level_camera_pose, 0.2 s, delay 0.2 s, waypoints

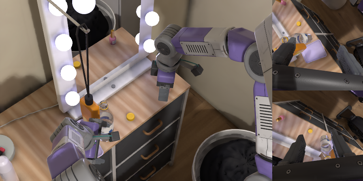R 118 1142 807, 0 100 0, -13 0 -99, 58. L -70 1177 634, 32 87 38, -12 44 -89, 94. Camera 2176, 2 82 57, 100 -3 0
R529785452500600500487500401058 L483794408532587538488544411094

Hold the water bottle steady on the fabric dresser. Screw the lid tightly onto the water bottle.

R526792455500600500510500401056 L485801410534577553513552416094
